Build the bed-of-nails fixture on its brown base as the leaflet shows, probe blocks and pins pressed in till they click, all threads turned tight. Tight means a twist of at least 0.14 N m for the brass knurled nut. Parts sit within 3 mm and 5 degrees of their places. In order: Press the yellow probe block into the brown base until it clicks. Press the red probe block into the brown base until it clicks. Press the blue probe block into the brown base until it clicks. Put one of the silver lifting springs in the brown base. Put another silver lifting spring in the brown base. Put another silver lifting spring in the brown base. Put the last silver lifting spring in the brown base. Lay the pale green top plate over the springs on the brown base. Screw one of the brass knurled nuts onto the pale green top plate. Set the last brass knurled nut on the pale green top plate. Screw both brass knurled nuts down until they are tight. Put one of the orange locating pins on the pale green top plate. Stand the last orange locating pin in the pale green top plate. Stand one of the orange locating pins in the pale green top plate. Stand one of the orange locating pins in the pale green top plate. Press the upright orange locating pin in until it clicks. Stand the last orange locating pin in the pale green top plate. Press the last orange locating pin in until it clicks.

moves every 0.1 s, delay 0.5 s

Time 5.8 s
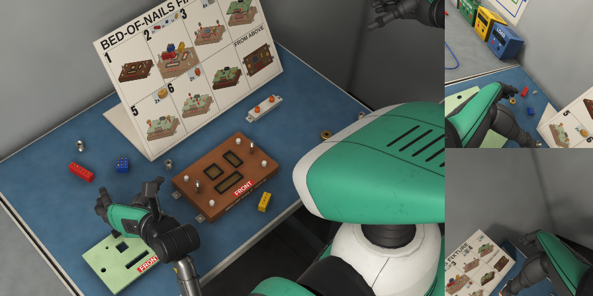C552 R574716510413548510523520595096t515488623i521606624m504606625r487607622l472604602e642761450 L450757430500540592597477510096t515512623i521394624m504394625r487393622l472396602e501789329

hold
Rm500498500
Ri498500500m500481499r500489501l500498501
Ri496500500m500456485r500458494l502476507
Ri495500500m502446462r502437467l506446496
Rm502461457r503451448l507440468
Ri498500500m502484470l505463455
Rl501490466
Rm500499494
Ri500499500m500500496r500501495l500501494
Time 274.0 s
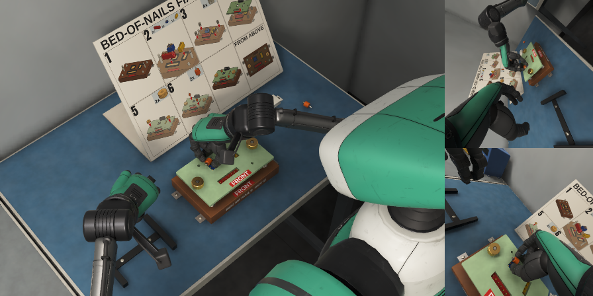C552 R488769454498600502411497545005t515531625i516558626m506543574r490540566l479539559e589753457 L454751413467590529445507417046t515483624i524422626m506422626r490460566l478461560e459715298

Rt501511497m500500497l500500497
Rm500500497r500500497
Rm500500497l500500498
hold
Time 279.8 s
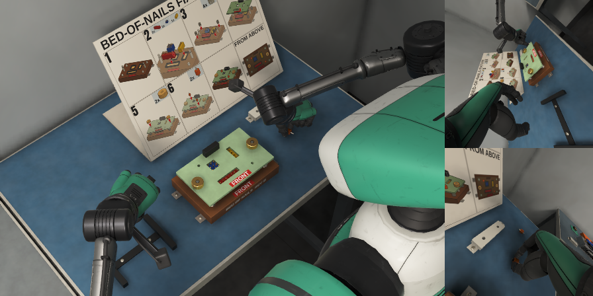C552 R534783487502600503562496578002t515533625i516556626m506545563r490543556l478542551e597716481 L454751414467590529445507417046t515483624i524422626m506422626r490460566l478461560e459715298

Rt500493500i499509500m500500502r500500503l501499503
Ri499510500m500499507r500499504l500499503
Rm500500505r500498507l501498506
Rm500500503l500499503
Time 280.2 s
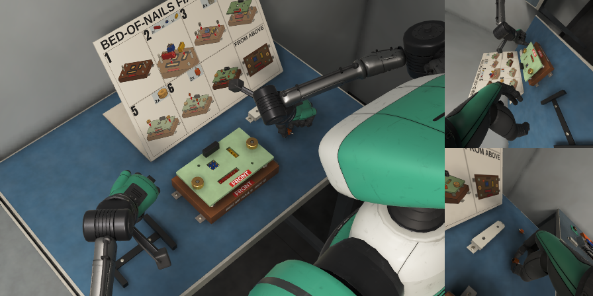C552 R534783487502600503562496578005t515531625i516558626m506545563r490543556l478542551e597715481 L454751414467590529445507417046t515483624i524422626m506422626r490460566l478461560e459715298

Rt501500500m500500502r500500503
Rm500500502r500500502l500500502
Rm500500502r500500502
Rm500500502
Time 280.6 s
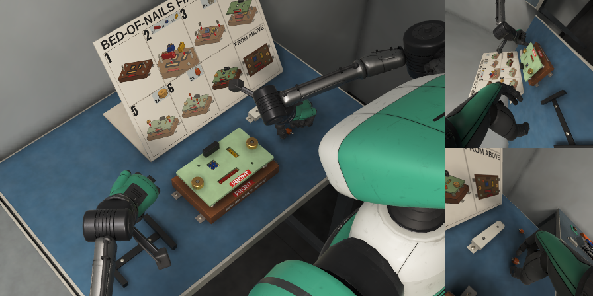C552 R534783487502600503562496578016t514525625i515568626m507544568r490541560l478540554e598715481 L454751414467590529445507417046t515483624i524422626m506422626r490460566l478461560e459715298

Rm500500502r500500502l501500502
Rm500500502
R500498500m500500502
R500496500
R501492500
R501487500
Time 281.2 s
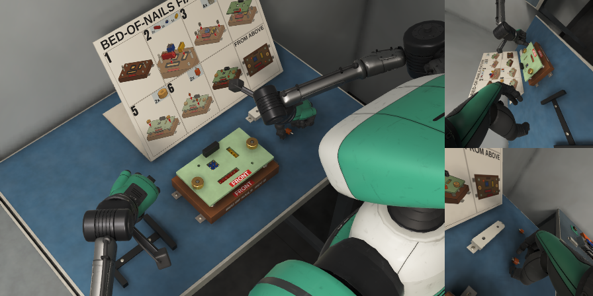C552 R534783487502600503562496578017t515524625i515569626m507544572r490541565l478539558e598715481 L454751414467590529445507417046t515483624i524422626m506422626r490460566l478461560e459715298

R500483500500499499500
R500479501501497499500
R501483502503493498500
R501492502505488496500
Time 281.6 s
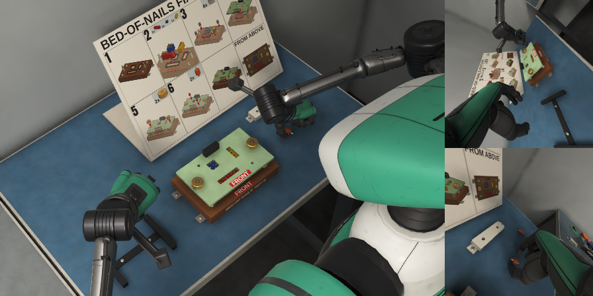C552 R534781487502600503562496578017t515524625i515569626m507544574r490541566l479539559e598715481 L454751414467590529445507417046t515483624i524422626m506422626r490460566l478461560e459715298

R502498502506485494500e501494501
R502500502507483494500
R502501503507483494500
R502501503507483494500
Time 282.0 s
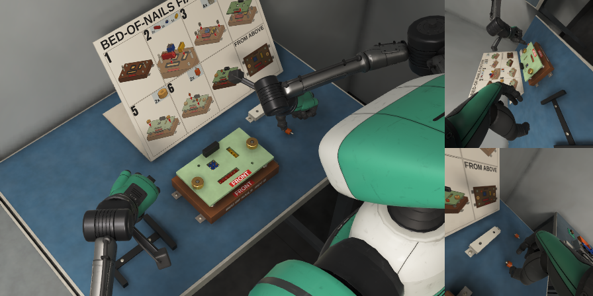C552 R534774487504600505558494581017t515524625i515569626m507544574r490541566l479539560e599712482 L454751414467590529445507417046t515483624i524422626m506422626r490460566l478461560e459715298

R503500503507483495500
R503500503506483495500
R503501502506483494500
R503501502507483494500e509493501
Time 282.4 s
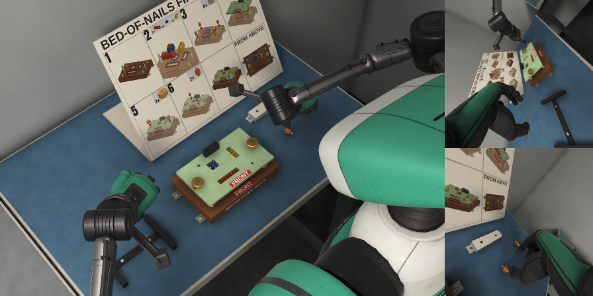C552 R535773489510598516536482592017t515524625i515569626m507544574r490541566l479539560e600710482 L454751414467590529445507417046t515483624i524422626m506422626r490460566l478461560e459715298

R502501503507483495500
R502500503507484495500
R503501503507484494500
R504501503507483494500
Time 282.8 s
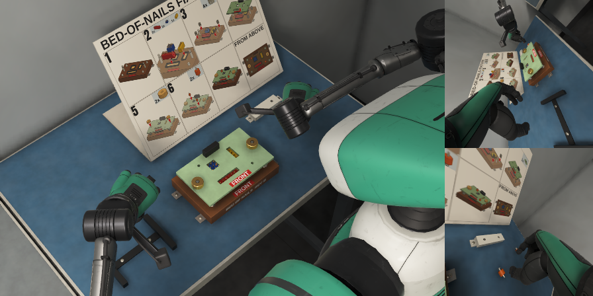C552 R536774491513595528510471595017t515525625i515569626m507544574r490541566l479539560e604709482 L454751414467590529445507417046t515483624i524422626m506422626r490460566l478461560e459715298

R504501503506483495500
R504501502506483495500
R503501503507483495500
R503500503507483494500e518493497
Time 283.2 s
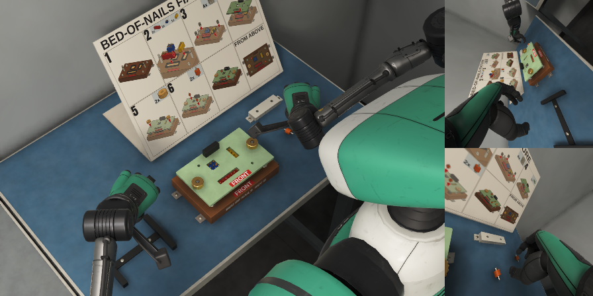C552 R537774492512591540484462591017t515525625i515569626m507544574r490541566l479539560e608707482 L454751414467590529445507417046t515483624i524422626m506422626r490460566l478461560e459715298

R503500503507483494500
R504501503507483495500e526500492
R505501504506483495500e529502489
R505501504506483494500e529502488
